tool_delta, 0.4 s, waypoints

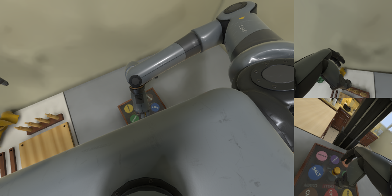R -11 615 175, 3 100 0, 15 -1 -99, 60, tips 17 9 123, 27 86 125, 6 85 124, -13 40 66. L -531 380 222, -2 100 1, 91 2 -42, 58, tips 17 -10 123, 27 -84 125, 6 -84 124, -13 -40 67. Base. Head -23 69. Camera 748, 0 93 36, 100 0 0

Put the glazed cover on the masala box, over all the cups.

R522438450500500500499t500500500i500500500m500500500r500500500 L500500500500500500499t500500500i500500500m500500500r500500500 B500500500
